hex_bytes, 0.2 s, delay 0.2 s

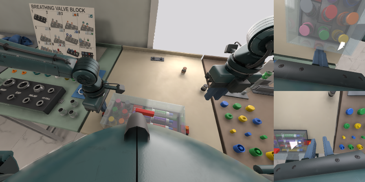R 264 316 224, 0 100 0, 100 0 1, 22. L -139 414 228, -1 100 -1, -22 -1 -98, 0. Base. Head 0 52. Camera 1311, 0 79 62, 100 0 0

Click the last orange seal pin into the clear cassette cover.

80080080080080080074D6BF8536758018016D1A04800800800800800
